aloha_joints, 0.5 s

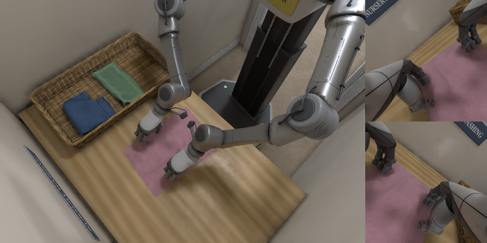R joints 54 11 -88 62 18 -54 89, 691 53 29, 2 0 -100, 100 6 2, 46, tips 14 20 134, 25 82 135, 7 81 135, -11 81 132. L joints 62 43 -113 80 11 -35 115, 688 228 29, 1 0 -100, -100 1 -1, 45, tips 14 -20 134, 25 -81 135, 7 -81 135, -12 -81 132. Torso joints 893. Base. Camera 917 476 1089, -31 -34 -89, -80 60 6
[1.089, 0.754, -1.980, 1.390, 0.192, -0.607, 2.003, 0.43, 0.014, -0.020, 0.134, 0.025, -0.081, 0.135, 0.007, -0.081, 0.135, -0.012, -0.081, 0.132, 0.951, 0.187, -1.539, 1.075, 0.313, -0.941, 1.559, 0.44, 0.014, 0.020, 0.134, 0.025, 0.082, 0.135, 0.007, 0.081, 0.135, -0.011, 0.081, 0.132, 0.893, 0.000, 0.000, 0.000]

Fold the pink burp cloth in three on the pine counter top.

[1.101, 0.741, -1.988, 1.365, 0.228, -0.588, 1.982, 0.44, 0.013, -0.019, 0.134, 0.024, -0.081, 0.135, 0.007, -0.082, 0.135, -0.012, -0.082, 0.132, 0.964, 0.171, -1.534, 1.030, 0.355, -0.918, 1.525, 0.43, 0.013, 0.020, 0.134, 0.025, 0.081, 0.135, 0.007, 0.082, 0.135, -0.011, 0.082, 0.132, 0.892, 0.000, 0.000, 0.000]
